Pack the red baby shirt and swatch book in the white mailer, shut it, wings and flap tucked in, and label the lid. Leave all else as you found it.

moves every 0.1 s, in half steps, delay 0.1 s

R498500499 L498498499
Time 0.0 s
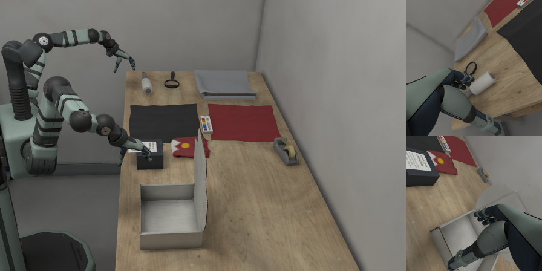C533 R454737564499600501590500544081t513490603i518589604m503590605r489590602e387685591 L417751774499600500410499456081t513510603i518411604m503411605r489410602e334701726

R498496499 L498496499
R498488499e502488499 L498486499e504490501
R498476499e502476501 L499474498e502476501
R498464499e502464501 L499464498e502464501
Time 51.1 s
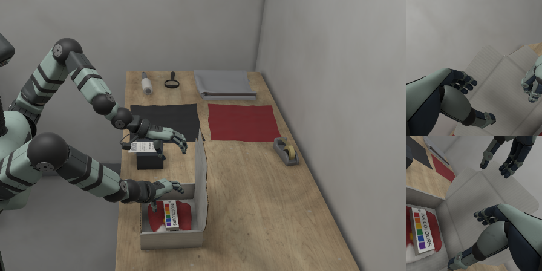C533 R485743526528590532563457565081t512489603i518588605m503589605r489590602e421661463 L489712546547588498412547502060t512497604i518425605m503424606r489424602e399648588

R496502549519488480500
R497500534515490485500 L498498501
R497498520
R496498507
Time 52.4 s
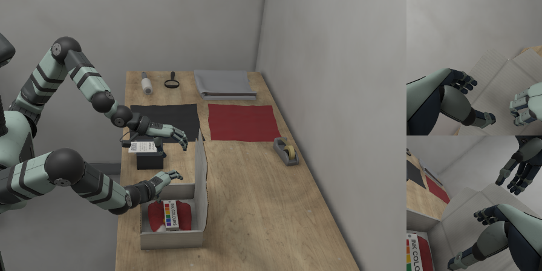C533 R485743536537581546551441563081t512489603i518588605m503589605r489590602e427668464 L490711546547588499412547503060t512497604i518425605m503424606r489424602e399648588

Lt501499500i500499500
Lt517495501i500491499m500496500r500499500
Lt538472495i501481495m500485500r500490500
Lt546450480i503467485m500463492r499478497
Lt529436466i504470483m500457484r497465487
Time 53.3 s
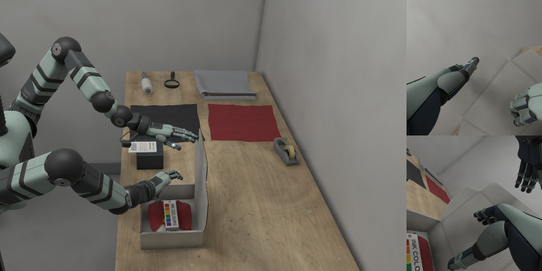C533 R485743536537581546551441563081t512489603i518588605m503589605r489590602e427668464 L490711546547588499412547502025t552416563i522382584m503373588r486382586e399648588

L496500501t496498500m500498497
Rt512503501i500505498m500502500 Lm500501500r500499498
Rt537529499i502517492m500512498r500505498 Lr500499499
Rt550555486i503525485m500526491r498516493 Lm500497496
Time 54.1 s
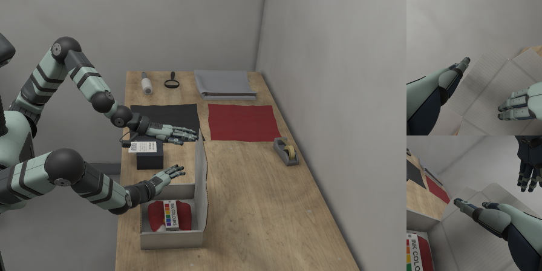C533 R485743536537581546551441563036t561573571i522617585m503625590r486613590e427668464 L490712546547588499412547502023t547413562i523380582m504374589r485378582e399648588

Rt493507496i501503497r499506494
Rt496503499 L498498501
R503500503i500502497m500501499 L507500502
R506500505t498501499i500502497 L518502503500502500500
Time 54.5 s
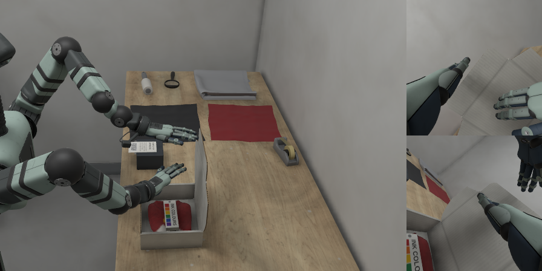C533 R485743536537581546551441563025t548586563i523619583m504628586r485621583e427668464 L490712546547588499412547502023t547413562i523380582m504374589r485378582e399648588

R511498509t501500499i500501498 L531506506
R516498512t500500499i500500499 L540508507
R518500511 L542510507
R516498512 L537512504
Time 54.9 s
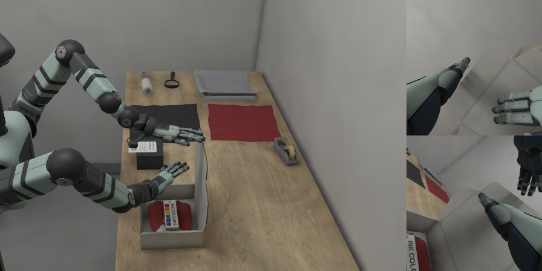C533 R488743538537581546551441563025t547587562i523621581m504629585r485621582e427669465 L496713547547588498412547503023t547413562i523380582m504374589r485378582e403651588

R516496512 L521518502
R515498510i500500501 L507526502m500501500
R513498509 L496528501m500497496
R509498508 L494528500
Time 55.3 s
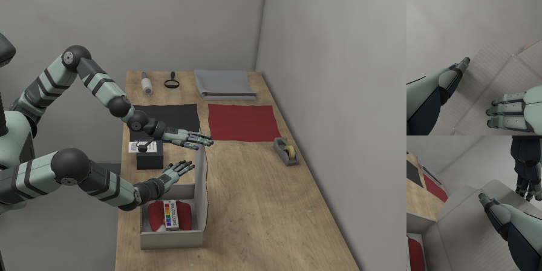C533 R492743540537581546551441563025t546587562i523621581m504629585r485621582e429671468 L502718547547588498412547503023t547413562i523380581m504374590r485378582e407655587

R506498507 L485528500
R503500503 L475524499i500501501m500503503
L470524498501500502500i500501501m500503503
L468524499500500500500m500504503r500501501
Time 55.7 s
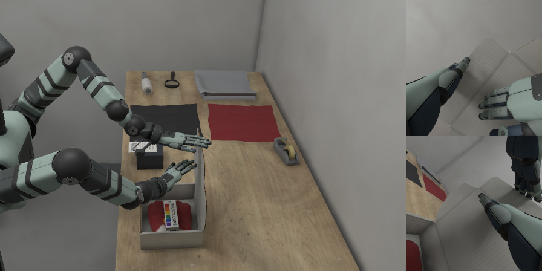C533 R493743541537581546551441563025t546587562i522620582m504629585r485621582e430671469 L500719547549587498413549503026t547413562i523379580m504369583r485378581e407655587

L470528498500500500500i500500501m500504504
R498500501 L472530498499500498500i500502503m500504504r500501502e506506500
L475532499499500498500i500502503m500505504
R500500500500502500500r499501499 L477536500499500498500i499504505m500505504r500502503
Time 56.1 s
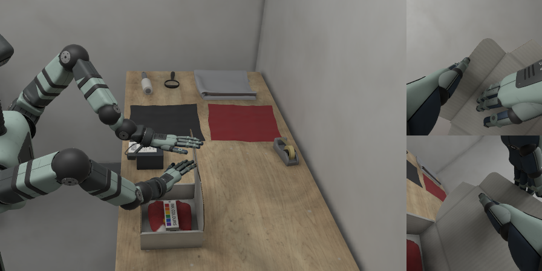C533 R493743541537581546551441563025t546587562i522620582m504629585r486621582e430671468 L493721546556583498417556503027t547413562i523377579m504369583r485376579e406654587

R495504497 L479538500502500499500m500506504
R489508491 L481538499500500500500m499506505r500504505
R480520475499500502500 L485534500499500498500i500504505m499504502
R471534458495500504500 L487530500499500498500m500502500r500504505
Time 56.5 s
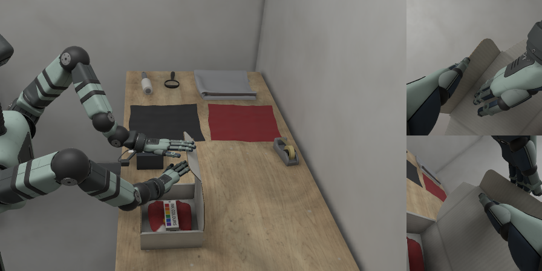C533 R492744540538581545551441562025t546587562i522620582m504629585r485622581e429671468 L490725546560580498420560503025t547413562i522378579m504373587r485376579e407655584

R472550446492500507500 L485528500499500496500i500504505m500499500r500504504
R478560438486500510500 L485526500498500494500r500504504
R484568432485500513500 L488526501500500494500i499504504
R486570431483500513500 L490528503500498494500i499505505m500499500r500501501
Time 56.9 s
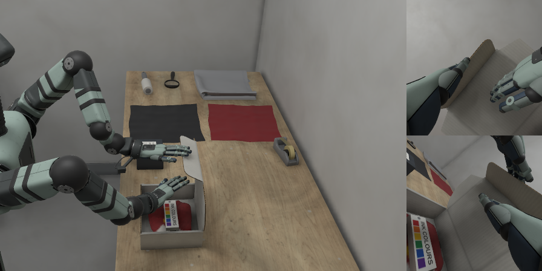C533 R486756527533586539554449567025t546587562i522620582m504629585r485622581e430674461 L487730545565576497424565503024t547413562i523379581m503373587r485379583e410658580

R486570431483500513500 L492528502500498494500i499504504m500498499
R485568434483500513500 L492528500498500494500i499502502
R487566439485500513500 L492528502499500496500
R489562449486500510500e510534483 L492528502499500498500m500500499r499500500
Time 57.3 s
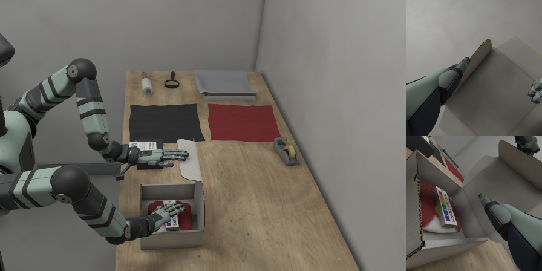C533 R483771512524593529559462572025t546587562i522620582m504629585r485622581e431679457 L486735545569572497428569503025t547413562i522381582m503371586r485379583e414663576

R493554469492500507500e511534488 L492528502m500499499
R494546487 L492528502m500500499r499500500
R498534499 L493528504i500502502m500501500
R499524502 L491524505499498504500m500501501r500501501
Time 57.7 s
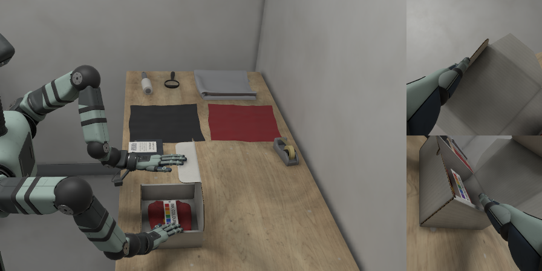C533 R481781506520595524560469573025t546587562i522620582m504629585r485622581e433684456 L485739545570571497429570503025t547413562i522379581m503370585r485378581e416666575

R499516502r500498502 L489522505500498506500
R499512502t502499500r500497504 L490520507500500506500r500502502
Rt502499501r500496505 L494522508500500506500
Rm500499502r500494508 L498522507i499503503m500502503
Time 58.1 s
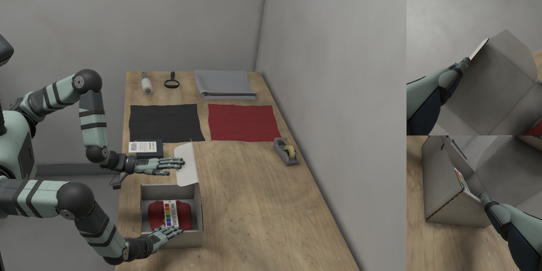C533 R482784506521594526560467573025t547587561i522620582m504630584r485626576e434687455 L484743545569572497428569504026t547413562i523380581m504369584r486377580e418669574

Rm499498502r500493509 L502522506i499503503
Rm499498503r500492509 L506522505i499503503m499502503r498503503
Rt499500502m499498502r500492509 Li499503503
R496510501495500506500m499498503r500492509 L501510504i500502503m498503504r499503504
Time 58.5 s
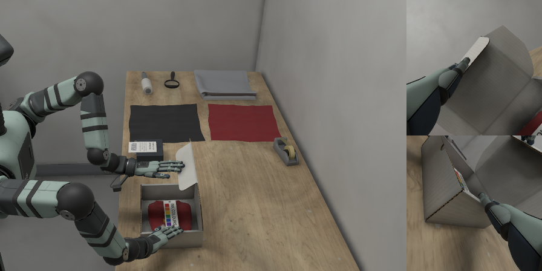C533 R482783506522594526560466573026t548587562i522620582m504630584r485626577e434687455 L484746546569573498427569504025t547413562i522381583m505368582r486377580e419671573

Rt498500501m499497503r500491511 Lm498503504r499502503
Rr500491511 Li500500501m498504504r500502503
R498512499t498500501m500497503r500491510 L499504502i500499500r500503503
Rm500498502 L499502502499500504500i500500501r500503503
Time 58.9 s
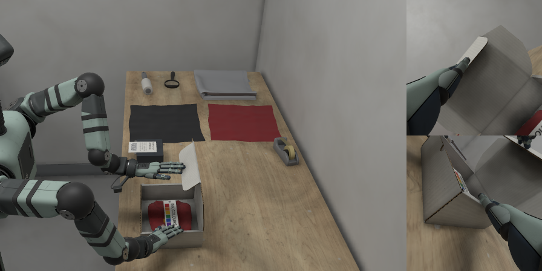C533 R482783506522594526559466573026t546587563i522620582m503630584r485624579e434687455 L484747546568573498427568504025t547413562i522382584m504369584r485378582e420671573

Rt500501500m500497503 L499500502500500506500i500498498m499505504
R496508499t501500499m500498501r501490510 L495484504499498511500i500497496
R496500499m500497502r501489511 L488464503498498515500i500498497m500505504
R496486499496500507500t501500499m500498501 L488444503499500519500i500498498m500502502
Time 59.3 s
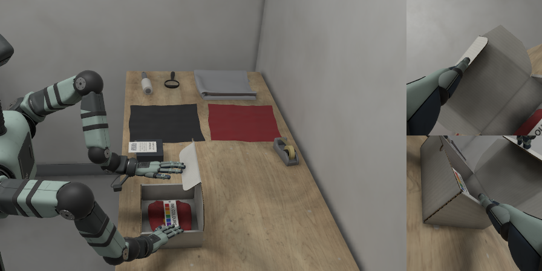C533 R482783506522594526559465573025t547587563i522620582m504629586r485623580e433687455 L484746546566575498425566503024t547413562i522380582m503372585r485379583e418668574

R496470499498502509500t499501500m499499500 L493432504500500523500i500499499
R495464497507508510500m499500498r501492508 L497426505500500523500i501498498m500500501r500501501
R497468497517514514500m500503496r501494505 L502422506498500521500i501498498
R501474498523518516500r500506495 L503432518488498516500m500498499r500500501
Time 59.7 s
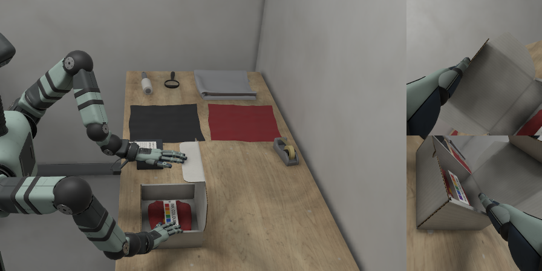C533 R482777505518594529564467569023t546587563i522620582m503625591r486613590e431682453 L483731547553585498415553503024t547413562i523379582m503373587r485380584e405653586

R503478497526520517500r499507493 L503448539478496511500r500498498e474490583
R503480497528520517500r499507493 L500464556471494508500
R502478499528520517500r500504495 L496472566466492506500r500498497
R501478498526520517500m500503496 L492480565464492504500i500501500r500498497
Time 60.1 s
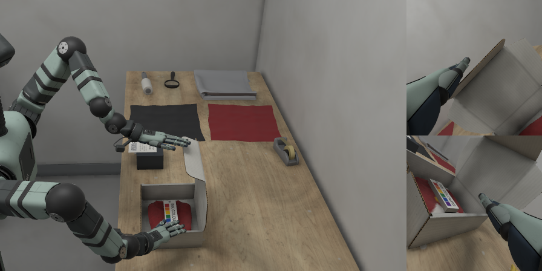C533 R482773505512590542576464555023t546587563i522620582m504625590r485619585e429683448 L484722553546588488411546494025t547413562i523378580m503371586r485380584e400651599

R501476496528520517500 L489486562461492503500r500498497
R503476495527520515500 L490492557461490503500i500501501
R503476497527520515500 L491500557463490502500
R505474496528520517500 L492504552464490504500
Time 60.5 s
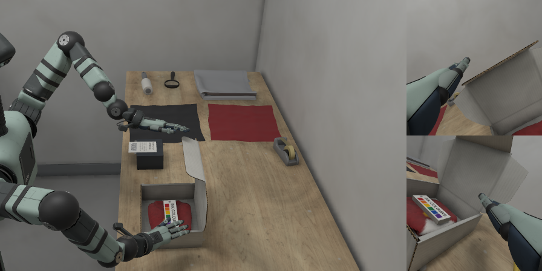C533 R483768505509581558587465535023t546587563i522620582m504626590r486622582e427684443 L482718565545583467411539477025t547413562i523379581m503371586r485381585e394655619

R505474496528520517500 L491510546464492504500
R505472496528520517500 L491512540461492503500
R506472498528520517500 L494516535463492502500
R508472498528520517500 L496516530464492504500
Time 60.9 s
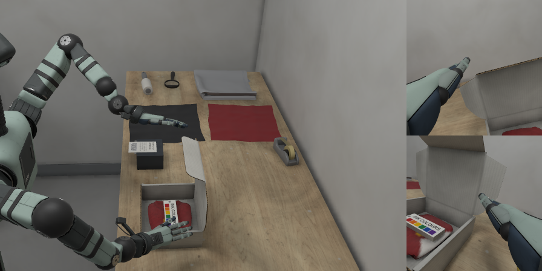C533 R485761504510567574595472512023t546587563i522620582m504626590r486622581e423686437 L481720575546571447412526460025t547413562i523380581m503371586r485381585e389666636

R507472496526520517500 L497518526464490504500
R507472496526520517500 L500520523464490504500
R510470497527520515500 L502520520463492502500
R510470497527522515500 L506520519461492503500
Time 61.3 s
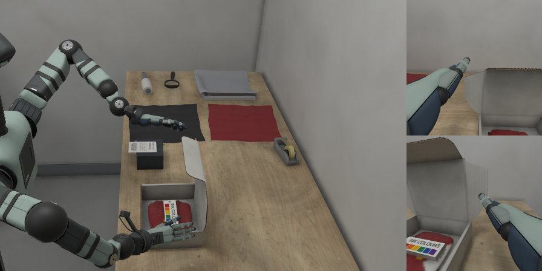C533 R487756504513555583598482496023t546587563i522620582m504626590r486622581e422686435 L481723580547559434414513450025t547413562i523380581m503371586r485381585e387673642

R510468499528522517500 L507522517462492505500
R510466499528520517500 L509524516464490504500
R512466499528520517500 L511526516463490502500
R514466498528520517500 L513528517463492502500
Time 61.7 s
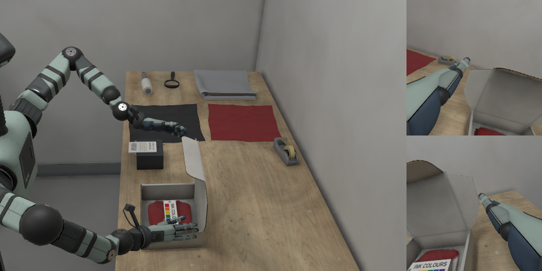C533 R490748504522537590597499476023t546587563i522620582m504626590r486622581e419685432 L483728583551538423418494443025t547413562i523380581m503371586r485381585e387684647

R514464498528520517500 L514530519463492502500
R512464499525520516500 L514528519468492503500
R512462499525520516500 L511524518472492504500
R510466499523518514500 L505516511482496501500
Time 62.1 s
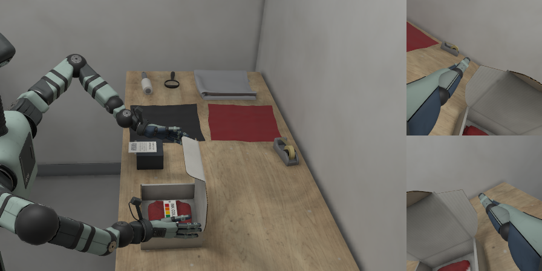C533 R494741504531524592592515465023t546587563i522620582m504626590r486622581e417683431 L487734587555521419422479442025t547413562i523380581m503371586r485381585e389690648

R508474500518514511500 L501506504492498500500
R504484499510508505500
R500494500504502501500
hold
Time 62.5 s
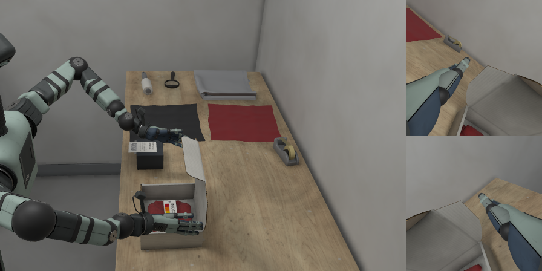C533 R496736504539515591587527458023t546587563i522620582m504626590r486622581e416681431 L488736588556515419423473442025t547413562i523380581m503371586r485381585e390692649

L498500499
hold
R509498504 L508500498
R525498507 L526498497
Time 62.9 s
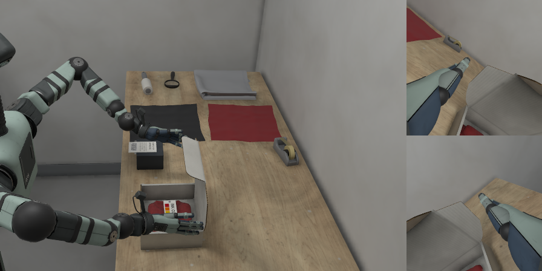C533 R496736504539514591587527459023t546587563i522620582m504626590r486622581e416681431 L488736588556515419423473442025t547413562i523380581m503371586r485381585e390692649

R548498515 L549498496
R566500520 L568498497
R576500524 L576498497e558506462
R576498524500498500500 L577498494499498498500
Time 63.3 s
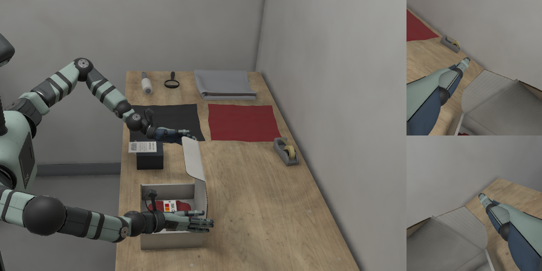C533 R508736507539514591587527459023t546587563i522620582m504626590r486622581e424683440 L500736587556515419423473442025t547413562i523380581m503371586r485381585e400692642

R570496526 L571498492
R562496526 L563496488
R539496528 L544496481
R514496533 L521496471
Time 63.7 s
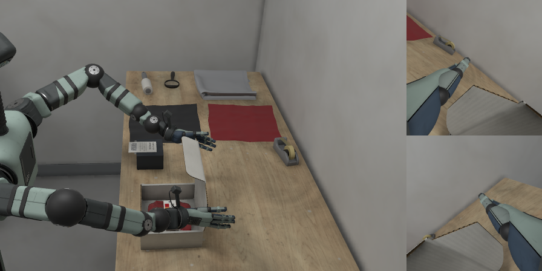C533 R523736513538514592587527460023t546587563i522620582m504626590r486622581e431686450 L515736585557514419424473442025t547413562i523380581m503371586r485381585e410693634

R492496529 L500498471
R481498520 L487496477
R477498515 L480498481
R474500518 L479498477
